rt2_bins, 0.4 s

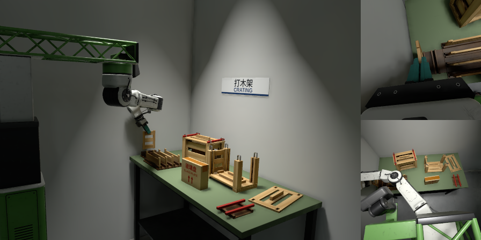R 747 533 991, 56 0 -83, -1 -100 0, 7. Base. Camera -86 -1240 1355, 53 84 -14, 85 -53 3

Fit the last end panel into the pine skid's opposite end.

0 138 85 153 128 128 130 255 128 128 128
